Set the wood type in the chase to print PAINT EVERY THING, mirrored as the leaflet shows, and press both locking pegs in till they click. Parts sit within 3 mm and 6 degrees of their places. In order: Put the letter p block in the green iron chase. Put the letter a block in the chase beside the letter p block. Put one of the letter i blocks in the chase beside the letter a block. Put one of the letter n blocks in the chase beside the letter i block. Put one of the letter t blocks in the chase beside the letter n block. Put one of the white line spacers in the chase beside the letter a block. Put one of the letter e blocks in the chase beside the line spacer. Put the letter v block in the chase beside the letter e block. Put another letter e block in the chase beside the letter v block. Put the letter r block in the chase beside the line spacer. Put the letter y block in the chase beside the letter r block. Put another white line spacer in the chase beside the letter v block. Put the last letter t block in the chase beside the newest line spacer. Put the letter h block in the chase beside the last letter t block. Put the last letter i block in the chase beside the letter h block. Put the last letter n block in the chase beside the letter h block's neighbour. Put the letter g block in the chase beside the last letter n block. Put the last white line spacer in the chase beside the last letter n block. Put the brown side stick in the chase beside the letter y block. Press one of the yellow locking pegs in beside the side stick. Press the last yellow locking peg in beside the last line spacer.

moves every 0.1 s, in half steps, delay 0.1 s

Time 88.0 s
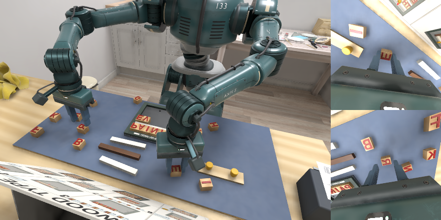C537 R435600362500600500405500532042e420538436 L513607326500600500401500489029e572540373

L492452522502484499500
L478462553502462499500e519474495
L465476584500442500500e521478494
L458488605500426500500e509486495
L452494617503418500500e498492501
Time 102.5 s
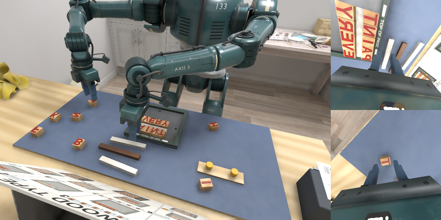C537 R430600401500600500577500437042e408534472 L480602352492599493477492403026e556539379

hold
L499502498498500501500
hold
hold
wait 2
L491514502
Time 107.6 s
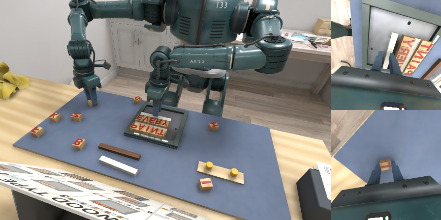C537 R430607401500600500577500437029e408535471 L497604386496600501473500404020e573538372

L504516518e490498503
L501522504500500497500
L499516493
L496506485
L496502485
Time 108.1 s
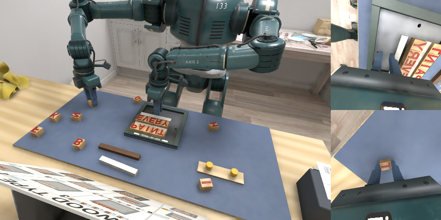C537 R430607401500600500577500437029e408535471 L498608390500600500473500404020e570538373

L497500487
L497500490
R500498500 L498500491
R500482500
R502464499500502500500
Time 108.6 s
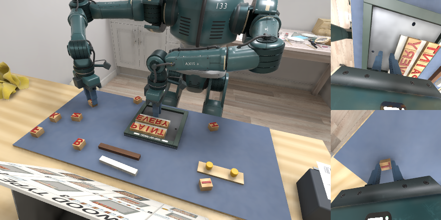C537 R430607401500600500577500437029e408535471 L497608386500600500473500404019e570539373

R506456498500504500500 L501500504
R513456497500508500500 L502496506
R529466492500518500500 L502482506
R547480488500528500500 L501470502
R560488485500534500500 L509466498500506500500
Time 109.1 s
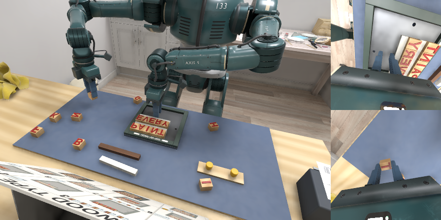C537 R432597400500600500574500433029e408534471 L497607387500600500473500404020e570538373

R566490486500536500500 L525470493500514500500
R569492484500538500500 L558474487500532500500
R569494484500540500500e509494450 L591478479500550500523
R569494484500540500500 L614484473500562500500e615476480
R569496484499540498500 L627492470500568500500
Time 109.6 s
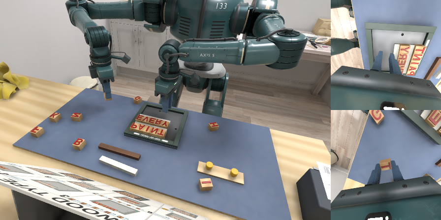C537 R450594396500600500545500411029e410534459 L509599384500600500452500412020e582534369

R567500485499540498500 L630500471502570499500
R567504485498540501500 L627510473500568497500
R567506485498540501500 L611516476500560497500
R567508485500540500500 L589518480502548499500e587498523
R567510485499538498500 L557514488500530500500
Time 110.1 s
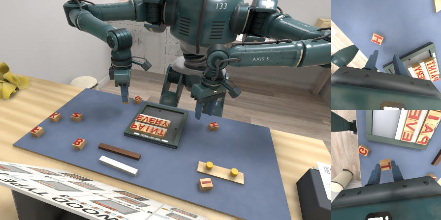C537 R469594392500600500509500400029e415534444 L542599377500600500410500456043e616531371

R566512486499538498500 L528506493500516500500
R556512486500534500500 L510504497
R544512488500526500500
R529508495500516500500 L501500502499500498500
R516504498499508498500
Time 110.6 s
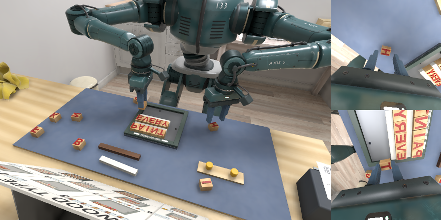C537 R485597389500600500478500403029e423537431 L550601375500600500405500470043e624531373

R504500499499504498500
R502500499
L499500498
R500500500
hold
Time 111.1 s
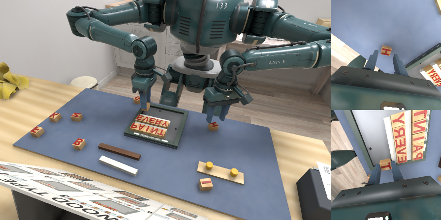C537 R487598388501600500473500404029e424538430 L550601375500600500404500470043e624531373

hold
hold
R497512500500500503500
R497524500500498503500
R499530498
R499528498 L500502500
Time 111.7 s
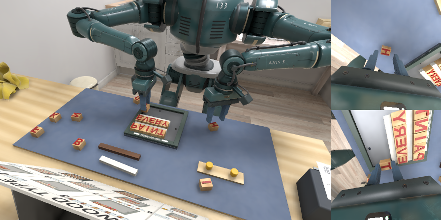C537 R486599388500600500474500404029e424539429 L550601375500600500404500470043e623531373

R497520500 L500514500
R496510498 L502528499
L502532499
R497502500500500500510 L500528500500500500483
R498500501500500500508 L500516500
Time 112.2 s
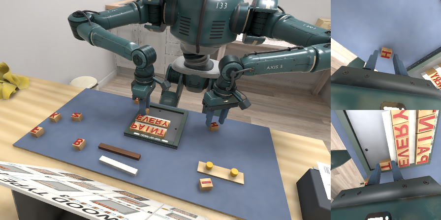C537 R486605388500600500474500403029e424541430 L550606375500600500404500470043e623534373

L500506500
R500500500
R502498499 L500498500500500500493
R502488499 L500482500
R499478498 L500464500
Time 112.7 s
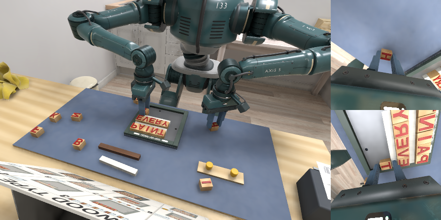C537 R486605388500600500474500403037e424541430 L550608375500600500404500470029e623535373

R489476499500506500500 L493454501500498500500
R476478496500516500500 L481454505500492500500
R447480491500536500500 L456464509500480500500
R415480486500556500505 L434478514500468500500e434488481
R391482482500570500500e465484559 L416486516500458500500e414490482
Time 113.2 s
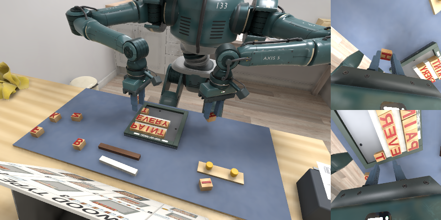C537 R477598386500600500456500410037e421538433 L543597376500600500408500461029e619530372

R381486482500578500500 L408488519501456502500e408498484
R380492481498580501500 L405492522501454502500e407500489
R378502482498580501500 L405498522500454500500
R377508480500580500500 L405500519500454500500
R383512481501576502500 L405504519498454501500
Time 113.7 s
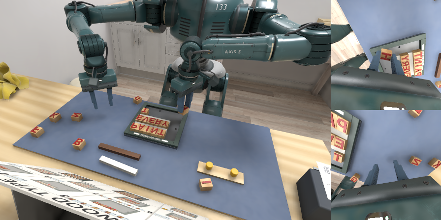C537 R445596381500600500407500462042e413536448 L519595381501600500432501427029e594529368

R398518484500566503500e496498514 L407510521498454501500
R419518488500554503500 L411514520500456503500
R447512491498534501500 L421516517500462503500
R475508494498516501500 L436516513500468500500
R492502496498506501500 L459508507500480500500
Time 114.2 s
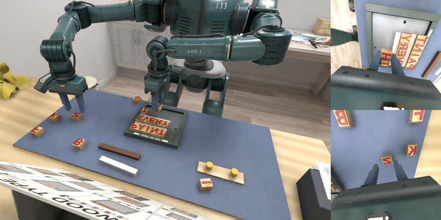C537 R424600377500600500401500511042e412536451 L495598387500600500466500406029e570533372

L481504505498490501500
R502500499
L500502500
hold
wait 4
L499512498
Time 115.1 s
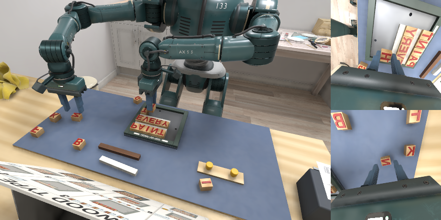C537 R423600377500600500401500512042e412537451 L491599388500600500473500404029e565534375

L499524498
L500530500
L499528498e497510502
L496520498e497504502
L496510498
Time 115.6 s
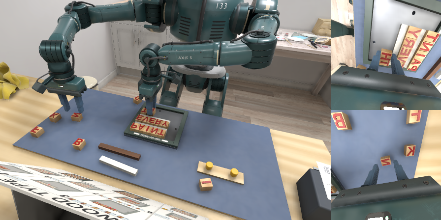C537 R423600377500600500401500512042e412536451 L491604387500600500473500404029e564537375

hold
L499500498500500500510
L499500498500500500508
hold
hold
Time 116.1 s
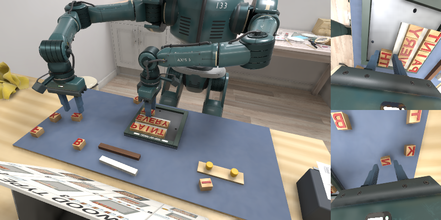C537 R423600377500600500401500512042e412536451 L491606387500600500473500404038e564537375

L500498500
L500488500
L502476499500498500500
L505474491500492500500
L514480479501482502500
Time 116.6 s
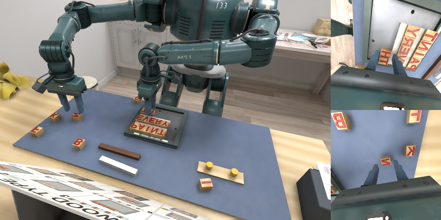C537 R423600377500600500401500512042e412536451 L491602387500600500474500403037e564536375

L531482449501460502500
L549482420500436500505
L561482400502420499500e558484480
L568486392502412499500
L569490391500410500500
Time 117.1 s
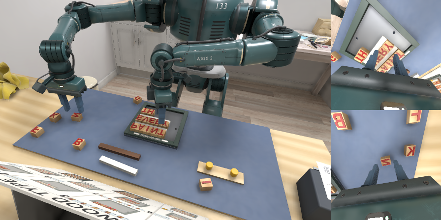C537 R423600377500600500401500512042e412537451 L502598368500600501526501403042e575533371

L570494388500410500500
L570502388499410498500
L570506388499410498500e533500497
L570510388500410500500e522504498
L568514392500412500500e510510500
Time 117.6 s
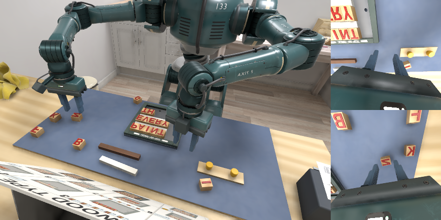C537 R423600377500600500401500512042e412537451 L521597338500600501590500456042e588533368

L559518407499424498500e496510501
L546516425497440500500
L528510452497462500500
L514506476500480500500
L504504492
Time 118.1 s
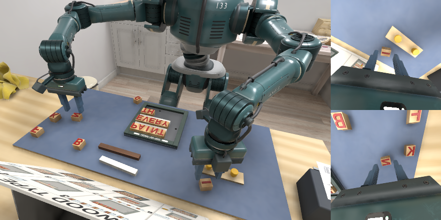C537 R423600377500600500401500512042e412537451 L533601318500600500599500511042e588536369

hold
hold
hold
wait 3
L500512500
L498526501
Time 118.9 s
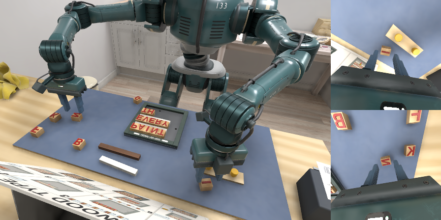C537 R423600377500600500401500512042e412537451 L533601317500600500599500512042e587536369

L498532501499498498500
L499528498497498500483
L500516500
L500506500
hold
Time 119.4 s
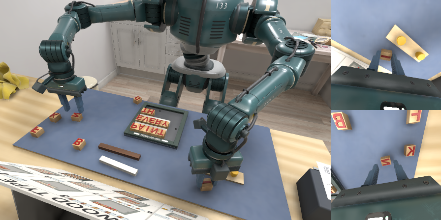C537 R423600377500600500401500512042e412537451 L533608317500600500599500513030e586539369

L500496500
L500482500500500500493
L498464501500502500504
L495454509502508499500
L489454522502518499500
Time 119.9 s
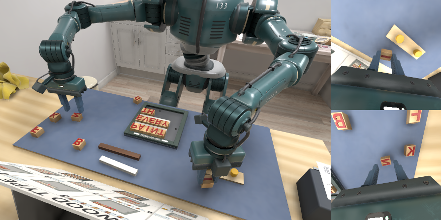C537 R423600377500600500401500512042e412537451 L533604317500600499599500512029e587538369

L473464550500540500500e520474497
L459476576501564502500e522476498
L449484597502580499500
L442486607502588499500
L440492611500590500500
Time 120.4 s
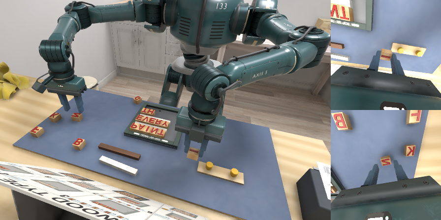C537 R423600377500600500401500512042e412537451 L523595336500600499592499460029e591532368

L441496609501590502500e478496502
L440502611503592500500e466498502
L442506610502590499500e455500505
L441512609502590499500e448504508
L443514604500588500500e443504512
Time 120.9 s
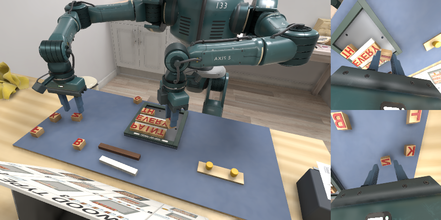C537 R423600377500600500401500512042e412536451 L508595366500600500530500405029e584531369

L451516593500576500500
L462514574500560500500
L475510548501540502500
L486506524501520502500
hold
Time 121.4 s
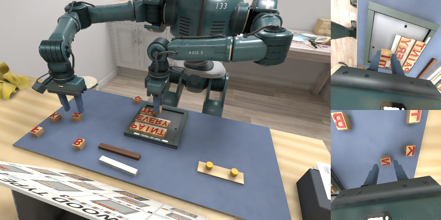C537 R423600377500600500401500512042e412537451 L497598385500600500474500403029e571533372

L498500501500502500500
L500500500
hold
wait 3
L502512499
L502526499
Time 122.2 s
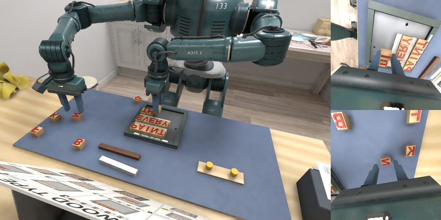C537 R423600377500600500401500512042e412537451 L497599386500600500473500404029e571533372

L502532499
R500502500 L500530500
R500514500 L497520500
R500528500 L496510498
R500532500 L496502498
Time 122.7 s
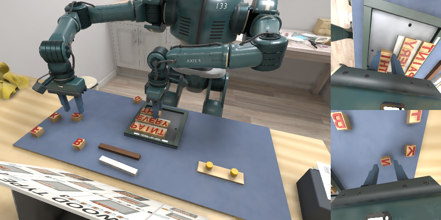C537 R423601377500600500401500512042e412537451 L497606386500600500473500404029e570537373

R500526500500500500483 L499500498500498500510
R500516500 L500500500500498500508
hold
L500500500
R500498500 L500498500
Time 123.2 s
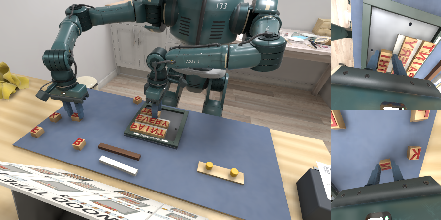C537 R423607377500600500401500512029e413539451 L497606385500600500474500404037e570537373

R500482500500500500493 L500488500
R500464500500498500504 L502476499
R510452500500494500500 L507474492
R527454502502488499500 L518480481
R559466504502472499500 L542482456e547482485
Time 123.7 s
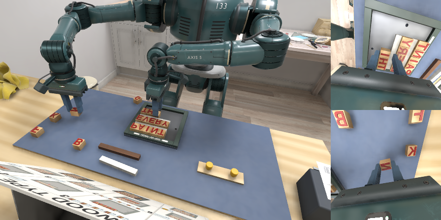C537 R425599377500600499400500509029e412537451 L498601384500600500474500404037e571535372

R592476506500454500500 L566480432500500500495e572480481
R616482508500442500500 L582482417e583486482
R626488507502436499500 L591488409e588488486
R630494509502434499500 L593490405
R630496509502436499500 L593494405
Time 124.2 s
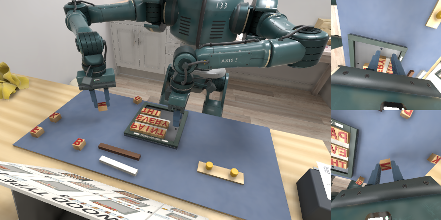C537 R452594379500600500408500461029e414535446 L517597364500600500474500404032e590531368

R630500509502436499500e534500437 L593500405
R630506509502434499500e544500430 L595506404
R630512509500434500500e551502426 L593512405
R624514508500438500500e560510427 L590516408e545508508
R607514507502446499500e560514437 L579514419
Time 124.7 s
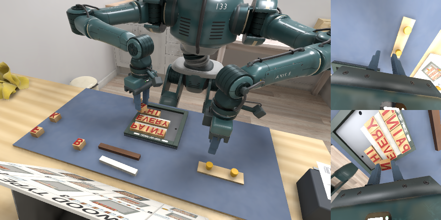C537 R484595382499600500442500419029e425536428 L540598341500600500474500404032e609532369

R587514507500456497500e549510453 L564514436
R553514506500472497500 L540512460
R528506503499486498500 L519506479
R510502500500496500500 L505502493
hold
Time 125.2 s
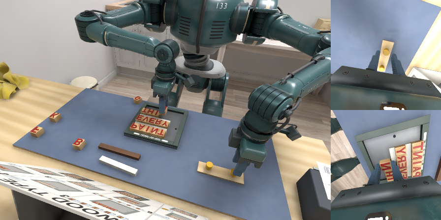C537 R504598384500600500473500404029e436538416 L554601326500600500474500404032e614533370

R500500500
L500500500
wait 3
R500512500
R498524501
R498530501
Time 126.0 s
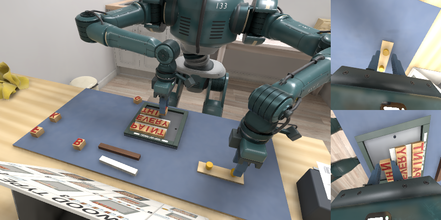C537 R504599383500600500473500404029e437539416 L555601326500600500474500404032e614534370

R497528500
R496520498
R496510498
R498504497
R499502498500502500510
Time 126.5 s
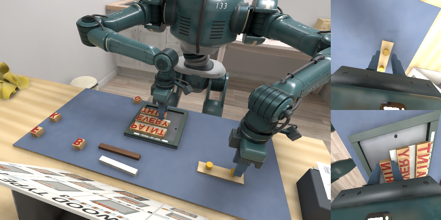C537 R503605383500600500473500404029e437542417 L555601326500600500474500404032e614534370

R500502500500502500508
R500500500500500500500
hold
R500498500
R500488500
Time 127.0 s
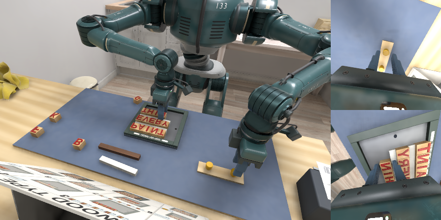C537 R503605383500600500473500404037e437542417 L555601326500600500474500404032e614534370

R498476501
R492474506500502500500
R482478517500506500500
R458482541500516500500
R434484565500524500505
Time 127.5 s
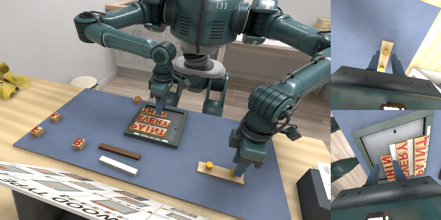C537 R501599386500600500470500405037e434539418 L555601325500600500474500404032e614534370

R418492580500528500500
R413500587500530500500
R423508579502528499500
R439512564502522499500
R458512541501514502500
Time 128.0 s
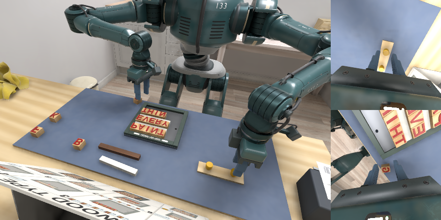C537 R480599406500600500447500415042e416538442 L554601326500600500474500404032e614534370

R478508520501508502500
R493504508
hold
R500500500
hold
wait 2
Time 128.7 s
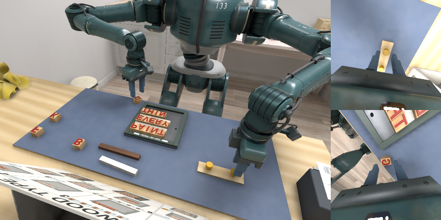C537 R475600410500600500442500418042e412538451 L555601326500600500474500404032e614534370

hold
R500514500
R500528500
R498532501
R498528501
R500518500
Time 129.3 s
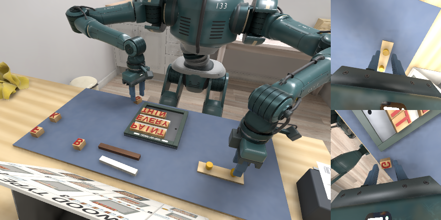C537 R475605410500600500442500418042e413540451 L555601326500600500474500404032e614534370

R500506500
hold
R500500500500498500483
R500500500e500492497
R500500500500500500500
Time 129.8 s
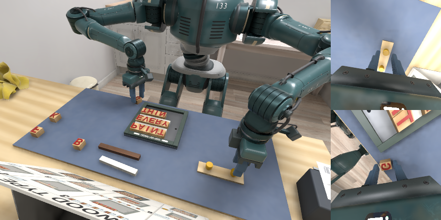C537 R475607410500600500443500418035e413541451 L555601326500600500474500404032e614534370

hold
R500496500
R500480500
R502464499500500500493
R508454494500498500504
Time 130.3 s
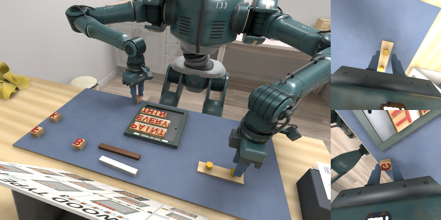C537 R475604410500600500443500418029e413540451 L555601326500600500474500404032e614533370

R516454485500496500500
R538466467500490500500
R560478450500482500500
R575488437500478500500
R582494430500476500500e564494401
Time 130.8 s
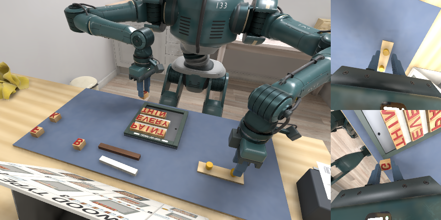C537 R485595402500600500451500413029e417537440 L554601326500600500474500404032e614533370

R585502430500476500500
R582508432499478498500
R572512440499480498500
R557514452497484500500
R535512470497490500500
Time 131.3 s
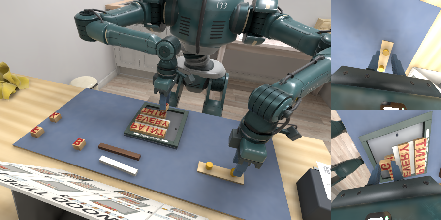C537 R506596385500600501470501405029e436537416 L555601326500600500474500404032e614533370

R518508483499494498500
hold
hold
hold
hold
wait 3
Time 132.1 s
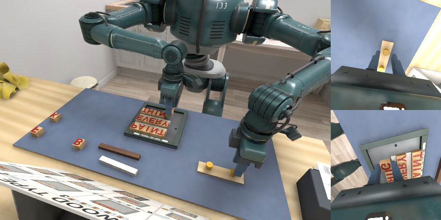C537 R510598382501600500473500404029e441539413 L555601326500600500474500404032e614533370

R500514500
R500526500501500502500
R498532501
R498530501
R497520500
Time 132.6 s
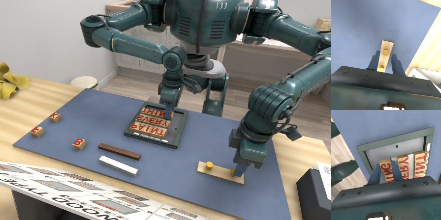C537 R510603382500600501473501404029e442541413 L555601326500600500474500404032e614534370

R496508498
hold
R499502498500500500510
R500502500500500500508
hold
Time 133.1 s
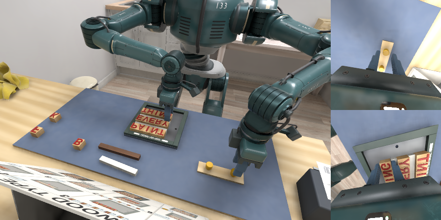C537 R509605382500600500473500404036e441542413 L555601326500600500474500404032e614533370

R500500500
R500498500
R500486500
R499474498
R495474491
